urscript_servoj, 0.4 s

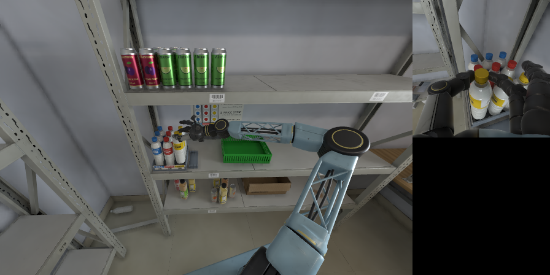R joints 66 64 92 117 -11 12 32, 749 155 1200, 49 83 -28, 86 -51 0, 22, tips 0 -23 174, 30 94 176, 0 22 177, -30 94 176. Torso joints 481. Base. Head -15 34. Camera 26 179 1651, 80 -22 -56, -27 -96 0
servoj([1.1501, 1.1254, 1.6028, 2.0357, -0.1860, 0.2049, 0.5578])
rq_move(217)
set_thumb([0.000, -0.023, 0.174])
set_index([0.030, 0.094, 0.176])
set_middle([0.000, 0.022, 0.177])
set_ring([-0.030, 0.094, 0.176])
set_torso([0.481])
set_base([0.000, 0.000, 0.0000])
set_head([-0.2700, 0.5947])

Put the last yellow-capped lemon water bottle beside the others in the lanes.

servoj([1.1387, 1.1294, 1.5955, 2.0101, -0.1861, 0.2155, 0.5537])
rq_move(242)
set_thumb([0.000, 0.004, 0.162])
set_middle([0.000, -0.021, 0.154])
set_ring([-0.030, 0.095, 0.176])
set_base([0.000, 0.000, 0.0002])
